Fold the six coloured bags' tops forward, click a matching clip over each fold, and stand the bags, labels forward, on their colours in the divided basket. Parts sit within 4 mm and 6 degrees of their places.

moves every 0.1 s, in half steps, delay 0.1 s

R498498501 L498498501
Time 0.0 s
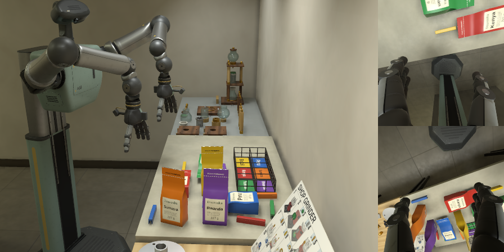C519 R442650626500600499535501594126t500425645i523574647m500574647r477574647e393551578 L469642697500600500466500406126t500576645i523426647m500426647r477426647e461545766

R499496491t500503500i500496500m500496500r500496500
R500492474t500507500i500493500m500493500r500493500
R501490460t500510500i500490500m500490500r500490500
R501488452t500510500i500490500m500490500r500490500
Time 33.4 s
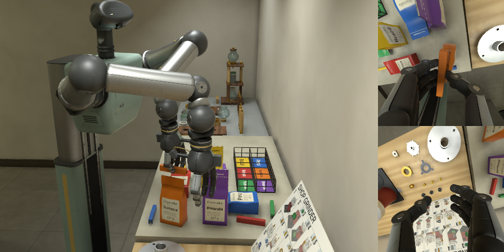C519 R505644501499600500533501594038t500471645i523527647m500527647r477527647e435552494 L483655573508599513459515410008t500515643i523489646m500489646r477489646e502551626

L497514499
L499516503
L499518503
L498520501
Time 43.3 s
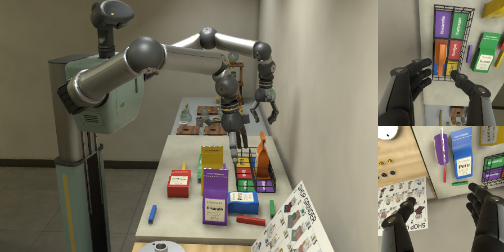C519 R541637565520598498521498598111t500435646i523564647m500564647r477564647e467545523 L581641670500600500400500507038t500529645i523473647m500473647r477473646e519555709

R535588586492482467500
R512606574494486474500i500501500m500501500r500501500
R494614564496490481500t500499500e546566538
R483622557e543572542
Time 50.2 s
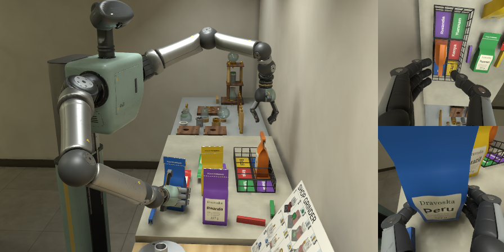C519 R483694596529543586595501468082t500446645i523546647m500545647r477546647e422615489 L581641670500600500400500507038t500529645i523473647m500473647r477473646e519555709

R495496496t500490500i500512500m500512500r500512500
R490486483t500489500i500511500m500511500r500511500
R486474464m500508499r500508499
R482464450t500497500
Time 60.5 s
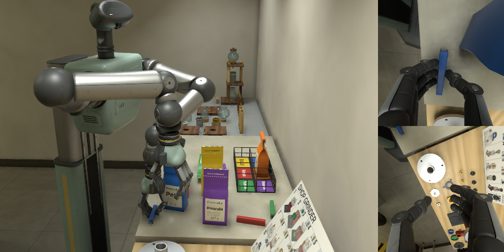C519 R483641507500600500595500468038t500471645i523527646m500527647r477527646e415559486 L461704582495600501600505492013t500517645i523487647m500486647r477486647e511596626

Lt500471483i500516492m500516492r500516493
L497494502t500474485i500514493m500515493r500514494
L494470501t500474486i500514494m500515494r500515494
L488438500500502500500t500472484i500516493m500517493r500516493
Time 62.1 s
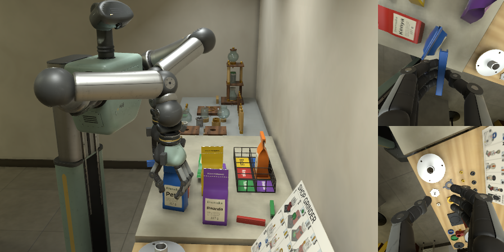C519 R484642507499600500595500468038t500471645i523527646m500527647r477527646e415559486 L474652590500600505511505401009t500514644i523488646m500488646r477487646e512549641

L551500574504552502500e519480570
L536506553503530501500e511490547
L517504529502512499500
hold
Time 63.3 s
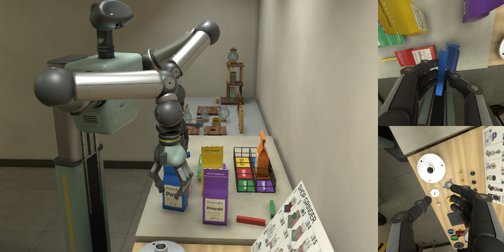C519 R484642507500600500595500468038t500471645i523527646m500527647r477527646e415559486 L486652606502600507470507405009t500514644i523488646m500488646r477487646e517544658

L488510465
L490512467501498497500
L494514478
L498514492
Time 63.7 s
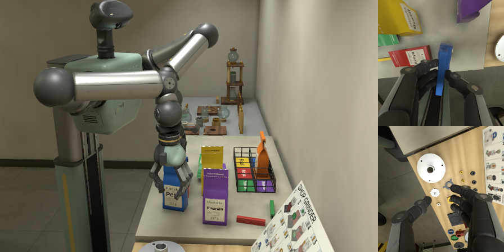C519 R483642507500600500595500468038t500471645i523527646m500527647r477527646e415559486 L484655598503600508471509405009t500514644i523488646m500488646r477487646e515546650

L497514499
L497516502
L498518504
L499520503
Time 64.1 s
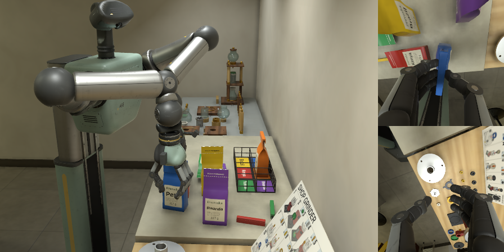C519 R484641507500600500595500468038t500471645i523527646m500527647r477527646e415559486 L484658597503600508471508405009t500514644i523488646m500488646r477487646e515549647

L498522501
L498522501
L499516503
L499516503i500518492m500519491r500519491
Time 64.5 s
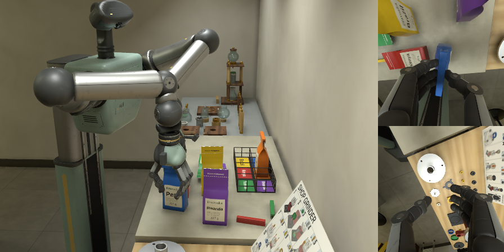C519 R483641507500600500595500468038t500471645i523527646m500527647r477527646e415559486 L484662597503600508471508405008t500514644i523488646m500488646r477487646e515551645

L499516503t500469482i500519492m500519492r500518492
Lt500469481r500519492
L499516503t500468480i500520491m500520491
hold
L502508503
L507472503t500467479m500521491r500520492
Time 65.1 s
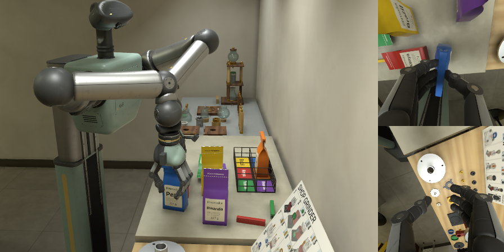C519 R483642507500600500595500468038t500471645i523527646m500527647r477527646e415559486 L484662597503600508471508405008t500513643i523488646m500488646r477487646e515552645

L516428504r500520491
L539394507e488430558
L564386513499496498500t500468480
L583394518498476497500
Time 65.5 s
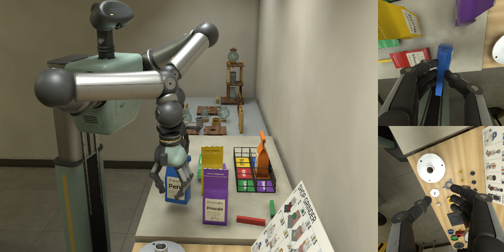C519 R484642507499600500595500468038t500471645i523527646m500527647r477527646e415559486 L488650597503600508471508405008t500513643i523488646m500487647r477487646e514543652

L593406524498452497500e484452568
L595420527495434496500t500469481i500520491m500520491r500520491e479454559
L597428533496424493500e475456552
L593438540496416493500e479466547
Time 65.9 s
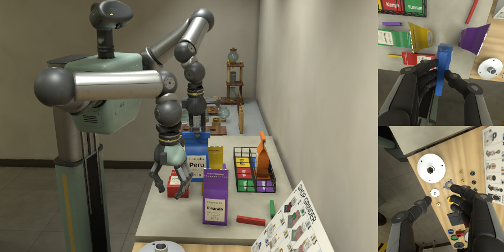C519 R484641507500600500595500468038t500471645i523527646m500527647r477527646e415559486 L508629602504600507502507400008t500513643i523488646m500487647r477487646e511532668

L590444546495412491500e484478544
L587450556493410492500e484480544
L581458566493408492500e491488547
L571470572493408492500e492492549
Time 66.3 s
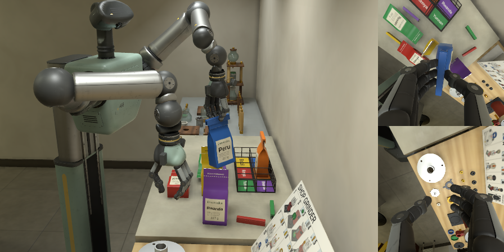C519 R483642507500600500595500468038t500471645i523527646m500527647r477527646e415559486 L528617611505600505562501422008t500513643i523488647m500487647r477487646e507526679

L561478580493408492500e491496552
L552484588493406492500e496506560
L545492595491404493500e503518568
L538500596492404495500t500470482i500519491r500519491e500520570
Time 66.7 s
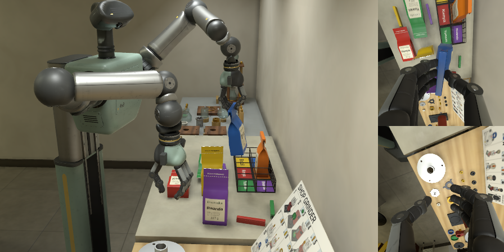C519 R484642507499600500595500468038t500471645i523527646m500527647r477527646e415559486 L542612627506600504598495480008t500513643i523488647m500487647r477487646e505525692

L532506597492402495500e490512566
L526510599492404495500e487514568
L521510597490406494500e491526571
L518516596491404496500e492536572
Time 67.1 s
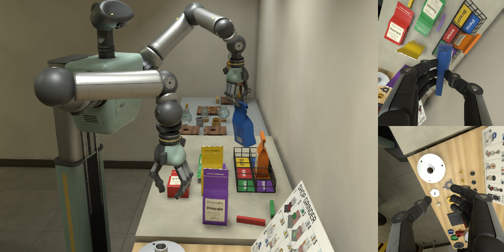C519 R484641507500600500595500468038t500471645i523527646m500527647r477527646e415559486 L550614648507600503586492550008t500513643i523488647m500487647r477487646e503529708

L519518598491402496500e491538568
L519522598491402496500e490542566
L520524595491404496500e487544564
L520526593491406496500e487544557
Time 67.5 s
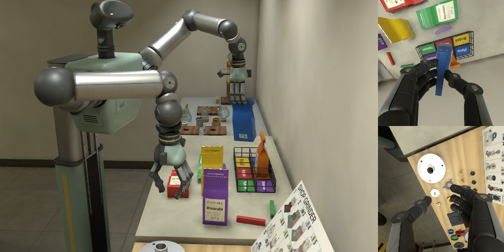C519 R484641507500600500595500468038t500471645i523527646m500527647r477527646e415559486 L554618669509600501531496595008t500513643i523488646m500487647r477487646e501538725

L525526592489404497500e487544549
L534526589489402497500e493542539
L544530581489404497500e500536523
L558532566489406497500e514526503
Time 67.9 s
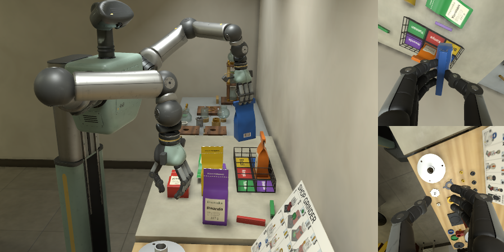C519 R483641507500600500595500468038t500471645i523527646m500527647r477527646e415559486 L560624688510600500460504592008t500513643i523488646m500487647r477487646e498548736

L569536554487404498500
L573540533490408499500
L570548516490414499500
L551552504492430498500
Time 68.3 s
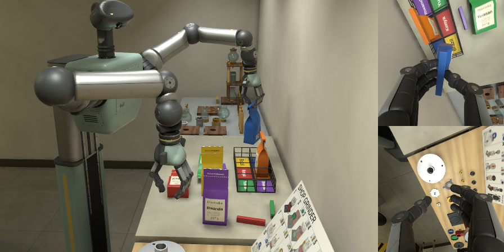C519 R484641508500600499595500468038t500471645i523527646m500527647r477527646e415559486 L575633700511599499411510544008t500513643i523488646m500487647r477487646e502553736

L525546499493452497500
L507526496496474498500
hold
hold
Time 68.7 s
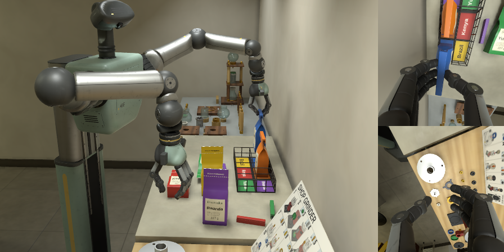C519 R484641507499600499595500468038t500471645i523527646m500527647r477527646e415559486 L583643701512599498401512505008t500513643i523488646m500487647r477487646e507559732

hold
hold
hold
L497496499
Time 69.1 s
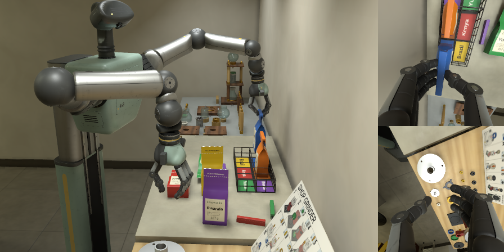C519 R484641507499600499595500468038t500471645i523527646m500527647r477527646e415559486 L583643701512599498401512505008t500513643i523488646m500487647r477487646e507559732

L496496498
hold
hold
L497496499
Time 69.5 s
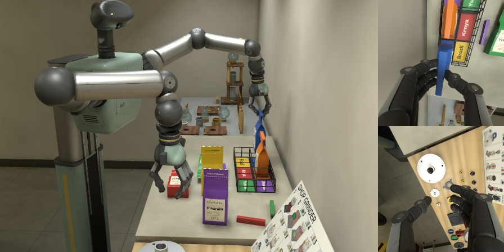C519 R484641508499600499595500468038t500471645i523527646m500527647r477527646e415559486 L583643700512599498401512505008t500513643i523488646m500487647r477487646e507559732

hold
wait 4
L497512499
L497530499502498499500
L498546501
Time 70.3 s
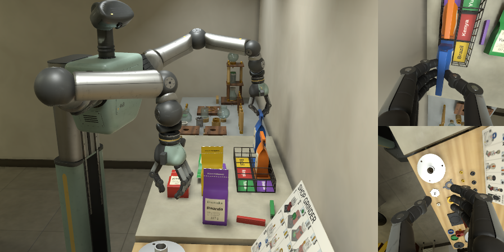C519 R484641507500600499595500468038t500471645i523527646m500527647r477527646e415559486 L583644700512599498401512505008t500513643i523488646m500487647r477487646e507559732

L500554500e513534499
L497552499
L497548502
L496532500
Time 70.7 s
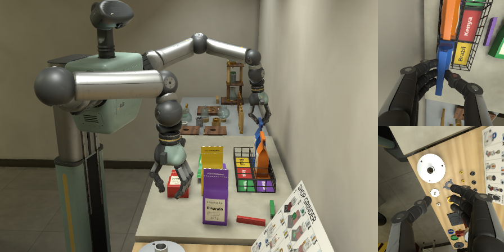C519 R484641507499600499595500468038t500471645i523527646m500527647r477527646e415559486 L583655700512599499401512505008t500513643i523488646m500487647r477487646e509565733

L497518499
L497508499
hold
hold
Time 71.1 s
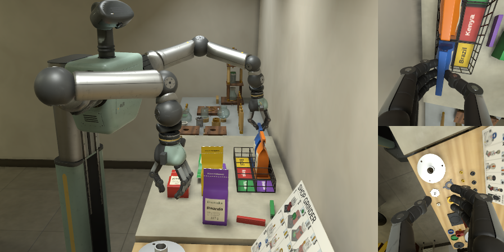C519 R484641508499600499595500468038t500471645i523527646m500527647r477527646e415559486 L583661700513599499401513505008t500513643i523488646m500487647r477487646e510567733

L497500499t500484493i500510496m500511496r500510496
Lt500499500i500501500m500501500r500501500
Lt500501500i500499500m500499500r500499500
hold
L497502499t500500499i500499499m500499499r500499499
Li500499500r500499500
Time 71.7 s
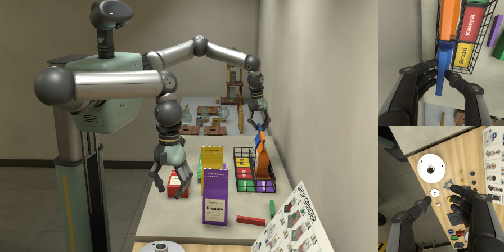C519 R484641507500600499595500468038t500471645i523527646m500527647r477527646e415559486 L583661700513599499401513505012t500516644i523486647m500486647r477485647e510568733

Lt500504500i500495500m500495500r500495500
Lt500510501i500490500m500490500r500492500
Lt500511501i500492500m500492500
Lt500506501r500496500
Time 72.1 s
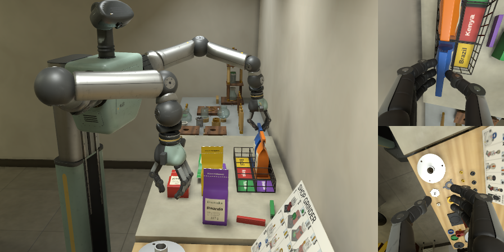C519 R484641507499600499595500468038t500471645i523527646m500527647r477527646e415559486 L583661700513599499401513505020t500519644i523482647m500481647r477481646e510568733

L497492499m500499500
L495472499502504499500t500503500i500496500m500497500r500496500
L488454495503514501500t500507500i500493500m500493500r500493500
L465454488511538503500t500510500i500490500m500490500r500490500
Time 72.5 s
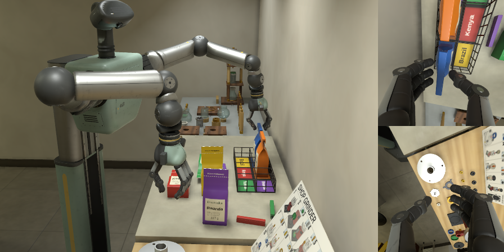C519 R484641507499600499595500468038t500471645i523527646m500527647r477527646e415559486 L582658700513599499401513507033t500526645i523475647m500476647r477476646e509566733

L439464480518564503500t500512500i500489500m500489500r500489500
L423476472522584506500t500512500i500489500m500489500r500488500
L413482468524594509500t500512500i500488500m500488500r500488500
L414492465526598512500t500513500i500488500m500488500r500488500e498476492
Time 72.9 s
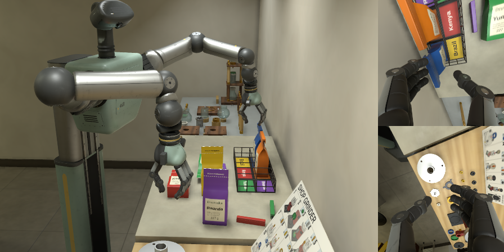C519 R484641507499600499595500468038t500471645i523527646m500527647r477527646e415559486 L572651696512599505413508548054t500537645i523464647m500465647r477465647e506563736

L419502465525600515500t500513500i500488500m500488500r500488500e506476483
L425510468525600518500t500513500i500488500m500488500r500488500e514480473
L428518468524600521500t500513500i500488500m500488500r500488500e518482468
L429528470523600523500t500513500i500488500m500488500r500488500e525486460
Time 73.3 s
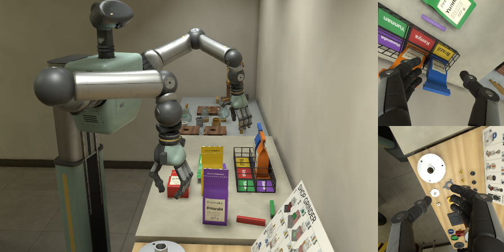C519 R484641507499600499595500468038t500471645i523527646m500527647r477527646e415559486 L554651689510598516469487594083t500551645i523450647m500450647r477450647e506558733

L431536474523598526500t500513500i500489500m500489500r500489500e529490455
L435542476522598529500t500513500i500489500m500489500r500489500e534494447
L436548478521598532500t500509500e537500441
L437556479520596534500t500504500e541510436
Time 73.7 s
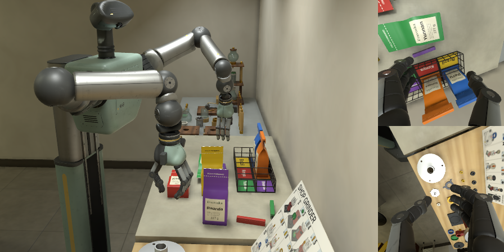C519 R484641507499600499595500468038t500471645i523527646m500527647r477527646e415559486 L539659683507596527545473585112t500566645i523436647m500436647r477436647e512556724

L436564482520596537500e543518428
L438568486518590538500e542524426
L440570489517586536500
L454560493512568532500
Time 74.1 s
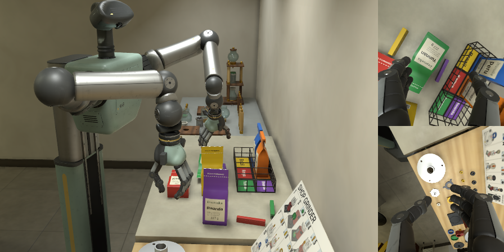C519 R484641507499600499595500468038t500471645i523527646m500527647r477527646e415559486 L526672680505593537594483530120t500569645i523432647m500432647r477432647e521559709

L467548499510552524500
L482528501505528513500
L492508502500508504500
hold
